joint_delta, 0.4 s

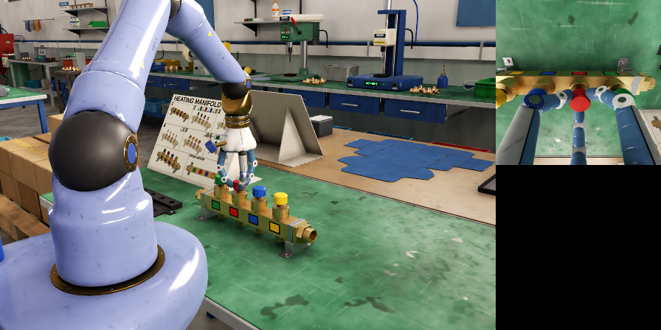R joints -37 45 -19 88 18 49 -48, 539 212 125, 0 0 -100, 51 86 0, 24, tips 0 -17 145, 18 10 145, -19 12 145. Torso joints 590. Base. Camera -208 -548 506, 68 67 -30, 69 -72 -3

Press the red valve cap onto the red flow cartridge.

R503515505496503491499485t500527483i466480473m533480475 B500500500
